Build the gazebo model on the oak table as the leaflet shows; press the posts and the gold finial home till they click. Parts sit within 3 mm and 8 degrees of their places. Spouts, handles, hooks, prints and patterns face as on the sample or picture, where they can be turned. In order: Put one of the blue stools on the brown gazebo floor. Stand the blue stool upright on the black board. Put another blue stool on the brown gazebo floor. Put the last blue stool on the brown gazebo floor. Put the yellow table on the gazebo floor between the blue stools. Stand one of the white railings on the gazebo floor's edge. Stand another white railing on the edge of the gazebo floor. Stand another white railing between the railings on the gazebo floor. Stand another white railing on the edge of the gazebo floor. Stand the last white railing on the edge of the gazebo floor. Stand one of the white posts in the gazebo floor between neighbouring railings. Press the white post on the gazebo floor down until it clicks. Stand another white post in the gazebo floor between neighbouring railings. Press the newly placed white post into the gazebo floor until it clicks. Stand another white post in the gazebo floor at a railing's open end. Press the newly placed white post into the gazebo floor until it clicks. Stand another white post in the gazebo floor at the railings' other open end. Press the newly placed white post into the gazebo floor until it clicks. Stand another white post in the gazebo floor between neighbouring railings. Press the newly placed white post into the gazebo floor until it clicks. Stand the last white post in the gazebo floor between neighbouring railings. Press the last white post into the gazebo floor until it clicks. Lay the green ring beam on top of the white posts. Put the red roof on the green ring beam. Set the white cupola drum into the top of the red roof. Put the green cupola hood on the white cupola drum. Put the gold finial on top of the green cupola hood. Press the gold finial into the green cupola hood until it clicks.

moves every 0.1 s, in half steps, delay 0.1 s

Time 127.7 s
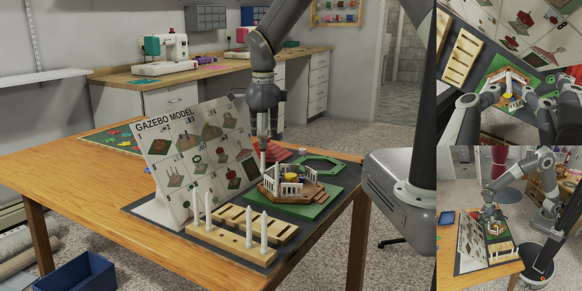C520 R532590509500600502515498599008t500483675i530600675m500515678r470595676e575462441

R500498500
R500500500
R500508500
R500520500
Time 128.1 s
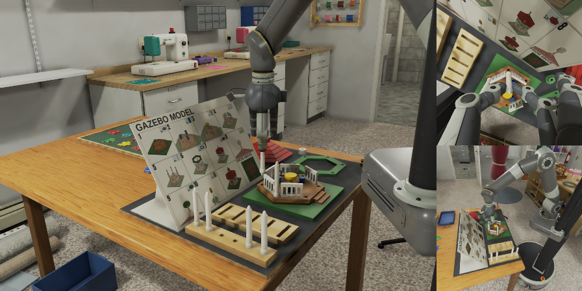C520 R532590508500600502515498599008t500483675i530600675m500515678r470595676e575462441

R500530500501500498500e480512503
R502534499e478512504
R502528499e485510506
R502520501
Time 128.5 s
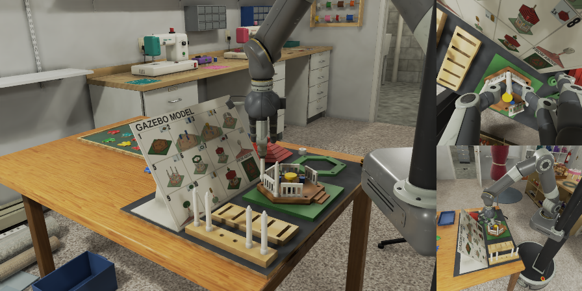C520 R532596508501600503514497599008t500483675i530600675m500515678r470595676e572464442

R502516499
R499512498
R500506500
hold
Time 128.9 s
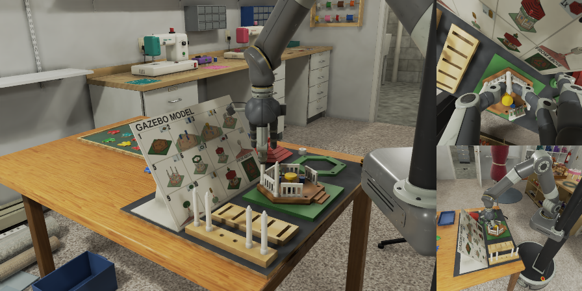C520 R532599508501600503514497599008t500483675i530600675m500515678r470595676e570465443

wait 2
Rt500503499m500494498
Rt500501500m500499500
Rt500498500m500501500
Rt500497500m500503500
